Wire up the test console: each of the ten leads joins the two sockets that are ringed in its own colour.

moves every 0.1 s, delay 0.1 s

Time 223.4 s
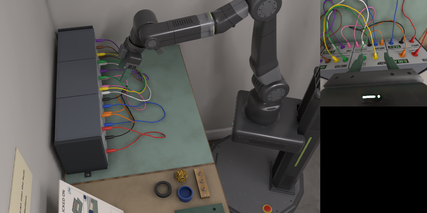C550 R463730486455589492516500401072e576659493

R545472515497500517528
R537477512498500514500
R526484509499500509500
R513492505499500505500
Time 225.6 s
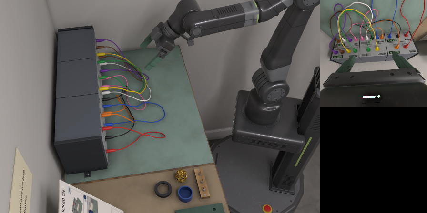C550 R482718492434574489516500401110e610654500

done
